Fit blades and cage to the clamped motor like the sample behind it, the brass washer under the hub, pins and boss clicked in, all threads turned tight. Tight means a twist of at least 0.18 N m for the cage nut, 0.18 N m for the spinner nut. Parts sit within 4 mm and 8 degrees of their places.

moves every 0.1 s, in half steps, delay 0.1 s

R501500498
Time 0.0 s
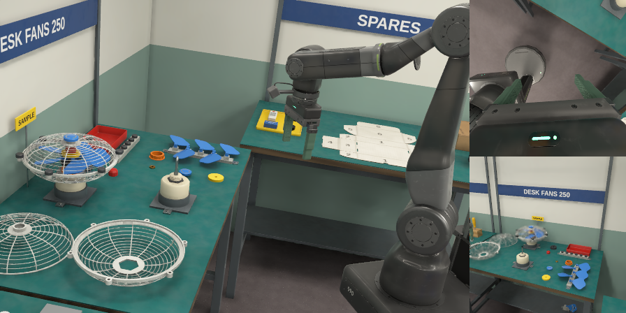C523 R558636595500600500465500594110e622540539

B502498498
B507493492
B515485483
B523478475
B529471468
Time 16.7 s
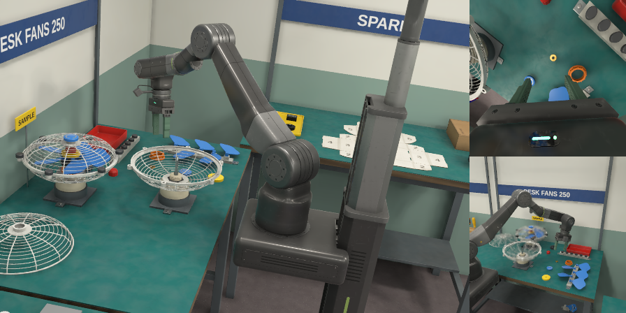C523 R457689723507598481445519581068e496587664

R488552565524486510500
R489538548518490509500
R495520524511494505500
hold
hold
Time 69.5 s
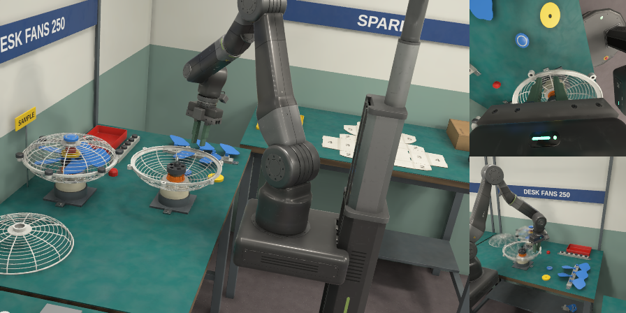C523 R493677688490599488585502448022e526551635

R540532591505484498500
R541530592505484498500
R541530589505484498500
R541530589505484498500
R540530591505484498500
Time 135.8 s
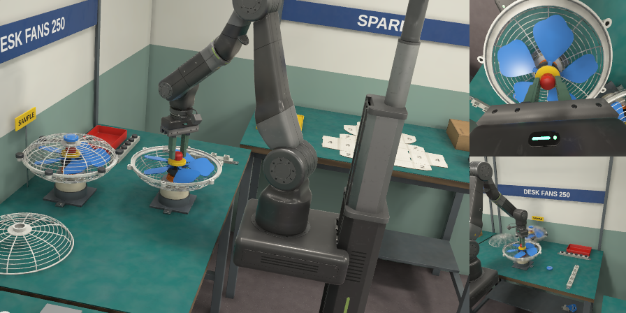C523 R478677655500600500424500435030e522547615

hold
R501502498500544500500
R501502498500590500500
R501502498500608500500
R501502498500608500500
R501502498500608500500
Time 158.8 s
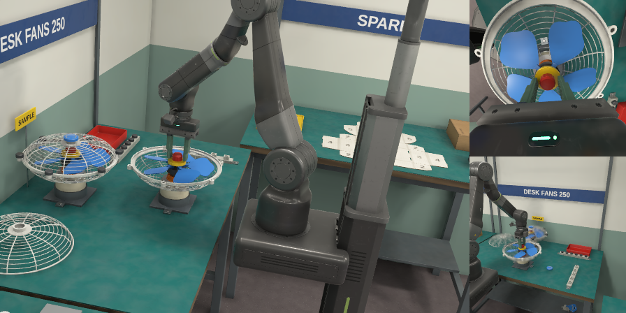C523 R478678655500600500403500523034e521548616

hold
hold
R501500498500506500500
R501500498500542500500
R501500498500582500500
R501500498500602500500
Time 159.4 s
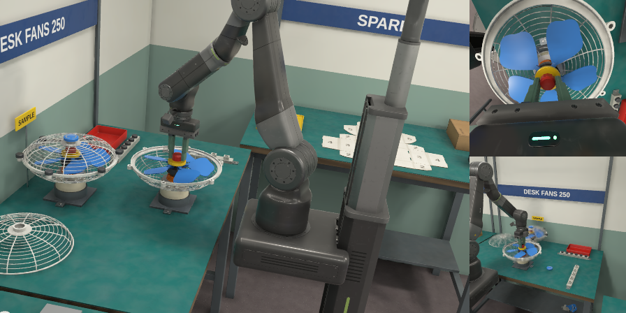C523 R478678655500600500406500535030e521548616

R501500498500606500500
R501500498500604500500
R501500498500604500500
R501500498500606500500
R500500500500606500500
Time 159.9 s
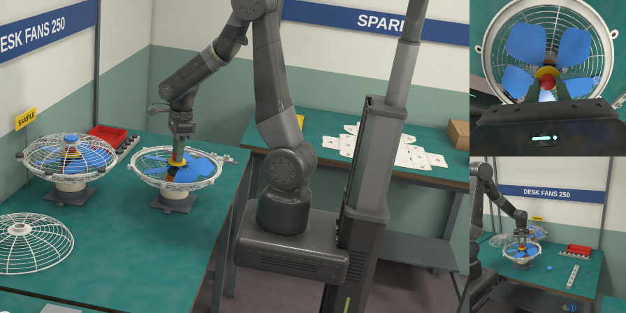C523 R478678655500600500476500597030e521548616

R500500500500604500500
R500500500500604500500
R500500500500606500500
R500500500500606500500
R500500500500604500500
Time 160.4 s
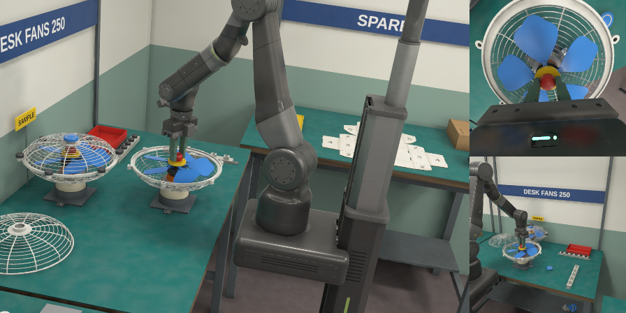C523 R478678655500600500567500574030e521548616

R500500500500604500500
R500500500500606500500
R500500500500606500500
R500500500500604500500
R500500500500604500500
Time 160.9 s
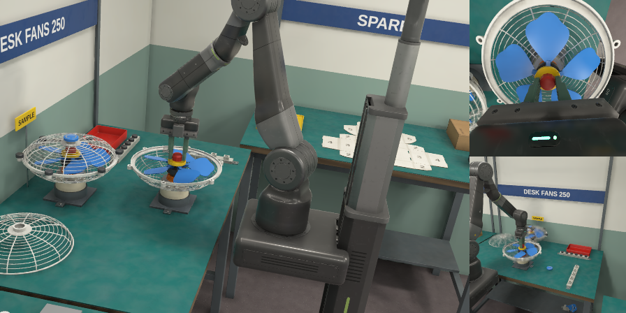C523 R478678655500600500599500485030e521548616

R500500500500606500500
R500500500500606500500
R500500500500604500500
R500500500500604500500
R501500498500606500500
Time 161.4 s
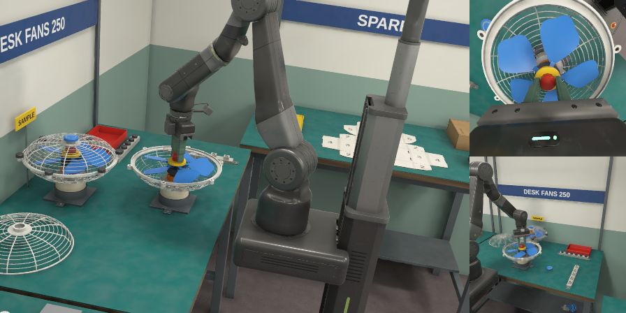C523 R478678655500600500543500410030e521548616

R501500498500598500500
R501500498500562500500
hold
hold
hold
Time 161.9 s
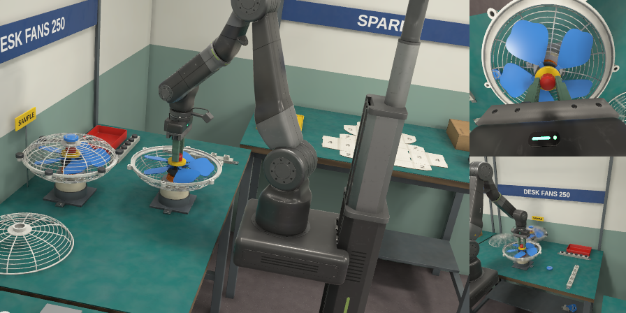C523 R478678655500600501477501403030e521548616

R501500498500500500510
hold
hold
hold
R502498501500476500500
R502498501500434500500
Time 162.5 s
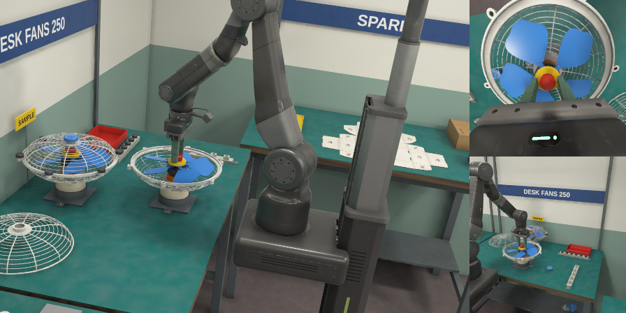C523 R478678655500600501479501402040e521548616

R501500498500406500500
R501500498500398500500
R501498498500396500500
R503498499500394500500
R503500499500394500500
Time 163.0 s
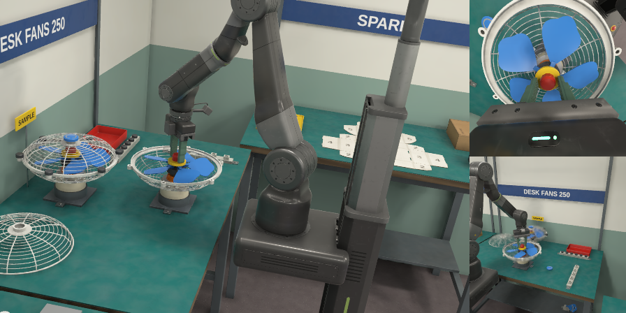C523 R478678655500600500562500422040e521548616

R500500500500396500500
R500500500500396500500
R501498498500394500500
R501498498500394500500
R501498498500396500500
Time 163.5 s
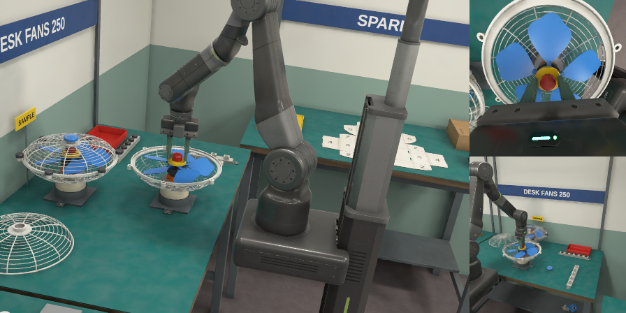C523 R478678655500600500600500509040e521548616

R503500499500396500500
R503500499500394500500
R501500498500394500500
R500498500500396500500
R500498500500396500500
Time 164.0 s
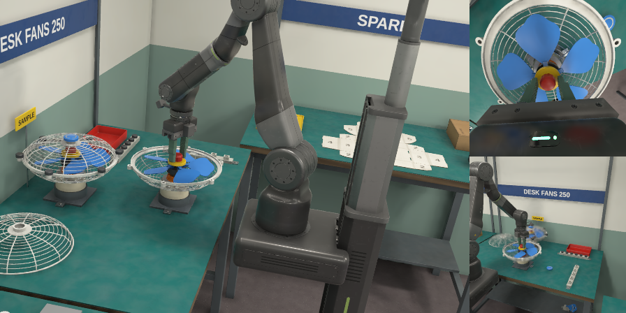C523 R478679655500600499548501588040e521548616

R503498499502396501500
R501500498502394501500
R501500498500394500500
R501500498500396500500
R503498499500396500500
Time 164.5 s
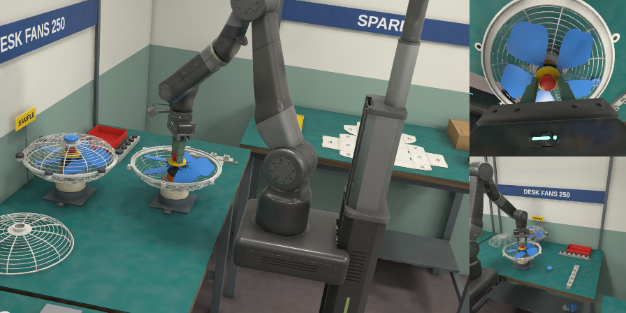C523 R478679655500600499454501589040e521548616

R503498499500394500500
R500498500500394500500
R500500500500420500500
R501500498500462500500
R501498498502490501500
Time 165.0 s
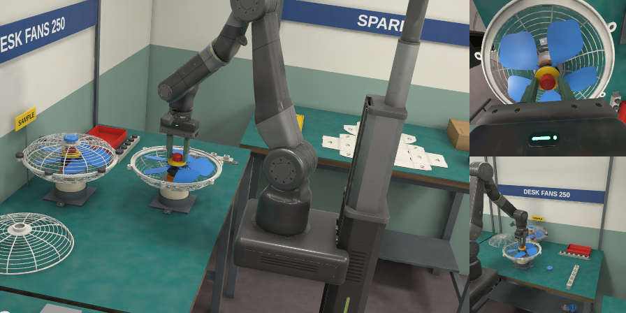C523 R478679655501600499403501524040e521548616

hold
R503500499500500500500
R503500499
hold
R501498498500500500460
hold
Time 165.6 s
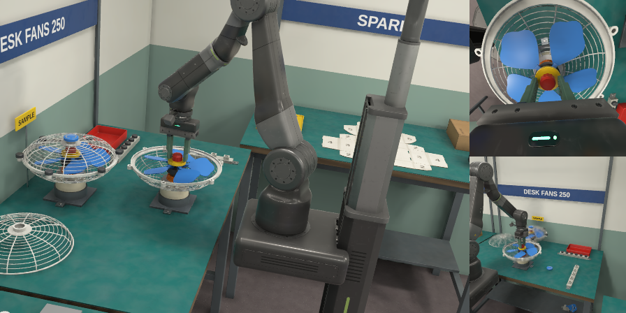C523 R478678655501600500403501522040e521548616

hold
hold
hold
hold
R500500500500524500500
R500500500500564500500
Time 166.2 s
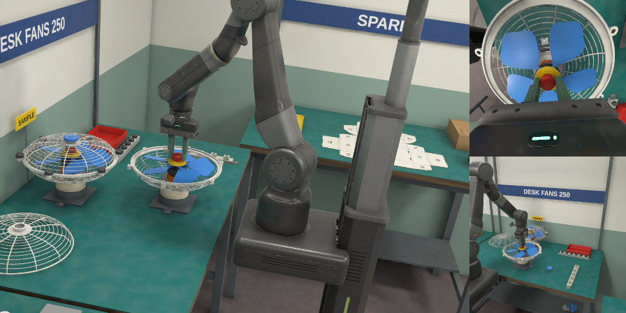C523 R478678655501600500403501522030e521548616

R500500500500594500500
R501500498500602500500
R501500498500604500500
R501500498500604500500
R501500498500604500500
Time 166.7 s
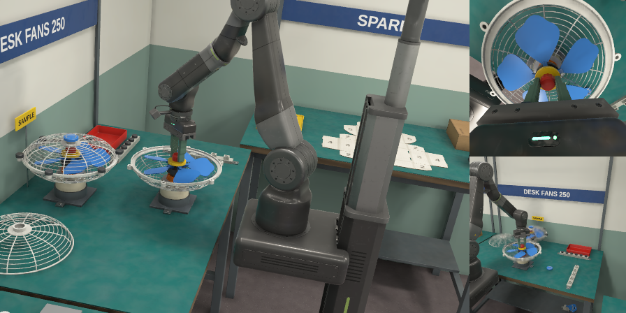C523 R478678655500600499448501585030e521548616

R501500498500604500500
R501500498500604500500
R501500498500604500500
R501500498500604500500
R501500498500602500500
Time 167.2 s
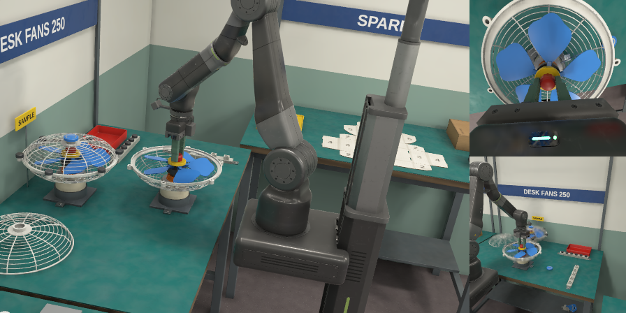C523 R478678655500600499541501591030e521548616

R501500498500602500500
R501500498500604500500
R501500498500604500500
R501500498500604500500
R501500498500604500500
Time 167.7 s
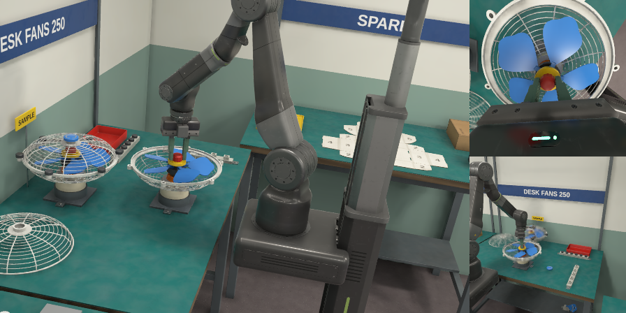C523 R478679655499600500598501518030e521548616

R501500498500604500500
R501500498500604500500
R501500498500604500500
R501500498500582500500
R500500500500540500500
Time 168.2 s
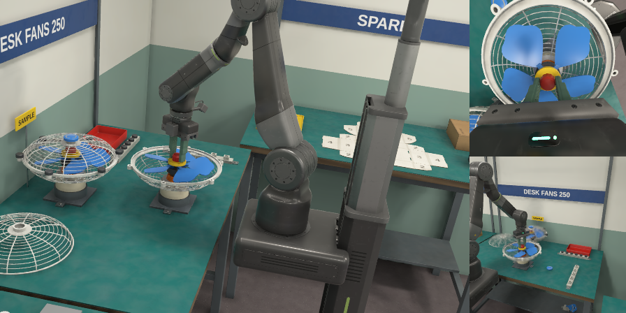C523 R478679655500600501571500430030e521548616

R500500500500512500500
hold
hold
R502500501500530500500
R502500501500552500500
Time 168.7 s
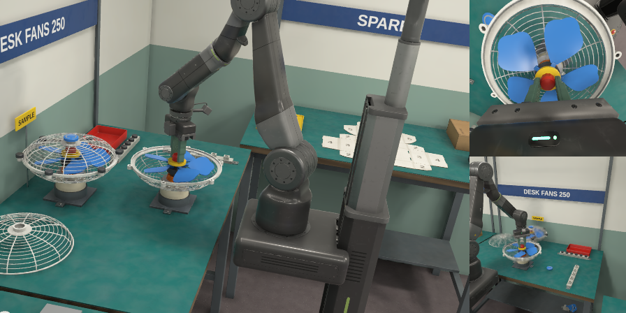C523 R478679655500600501558500419029e521548616

R503500499500540500500
R501500498500518500500
hold
hold
R500500500500506500511
hold
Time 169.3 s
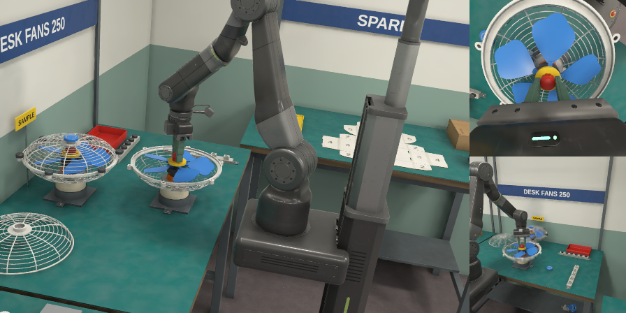C523 R478679655500600500538500407029e521548616

hold
hold
hold
hold
R501472498
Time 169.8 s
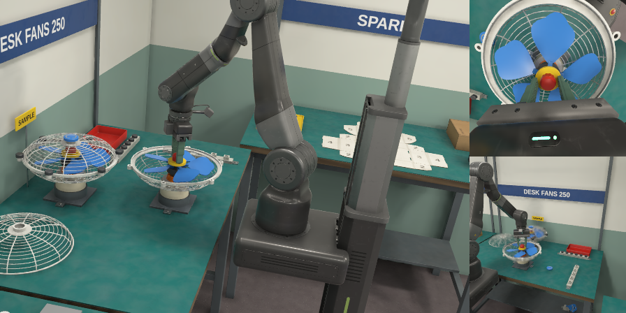C523 R478679655500600500536500407040e520548616

R498448495
R478444476500496500500
R453454455500494500500
R430472439500492500500
R419488429500492500512
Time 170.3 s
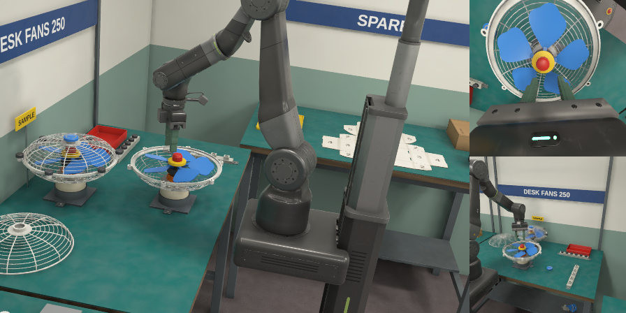C523 R471667649500600501538501408040e526545611

R417500425500492500500
R417506425499492502500
R417512425499490502500
R417516425499490502500
R417520425500492500500
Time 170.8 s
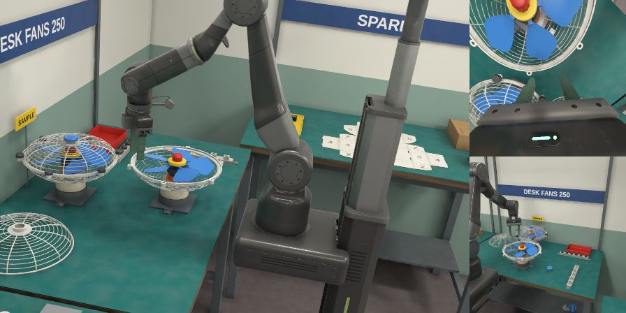C523 R448668629500600501546501411052e515549604

R417522425498492499500
R418524426497490501500
R419524429499490502500
R419526429499492502500
R420528427499492502500
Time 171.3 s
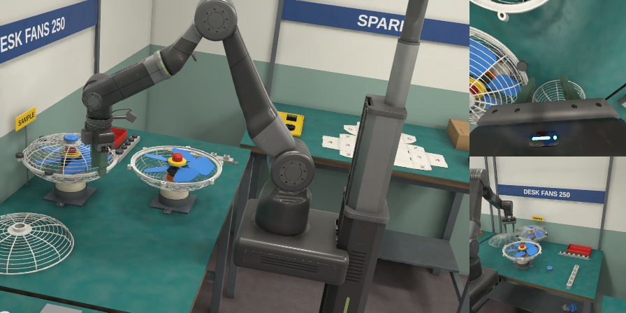C523 R425675609501600501553500415052e498558596

R420530427499492502500
R419530429499492502500
R421532430499492502500
R421532430499490502500
R421532430500490500500
